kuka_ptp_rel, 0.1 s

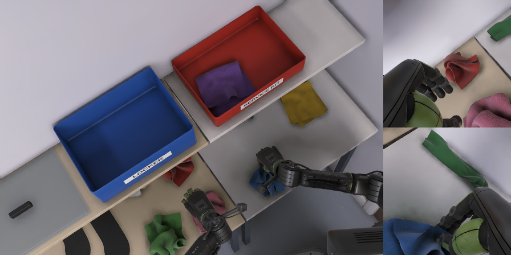R joints 26 19 -50 97 -2 -73 54, 510 -81 28, 11 -1 -99, 99 -2 11, 1, tips 15 36 125, 23 51 126, 4 54 126, -13 52 122, -29 54 110. L joints 80 54 -106 121 19 -64 91, 495 195 143, 21 1 -98, -98 1 -21, 36, tips 15 -21 124, 21 -72 125, 4 -73 125, -12 -73 121, -28 -75 109. Torso joints 469. Base. Camera 51 321 1932, 36 -13 -92, -55 -83 -10

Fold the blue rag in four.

R: PTP_REL {A1 0.19, A2 -0.17, A3 0.02, A4 -0.28, A5 0.07, A6 0.04, A7 -0.09}
R: GRIP(37.4)
R: SET_thumb({thumb_x 0.5, thumb_y -4.4, thumb_z -0.3})
R: SET_index({index_x 1.3, index_y 4.5, index_z 0.2})
R: SET_middle({middle_x 0.3, middle_y 7.1, middle_z -0.3})
R: SET_ring({ring_x 0.9, ring_y 3.6, ring_z -0.5})
L: GRIP(36.6)
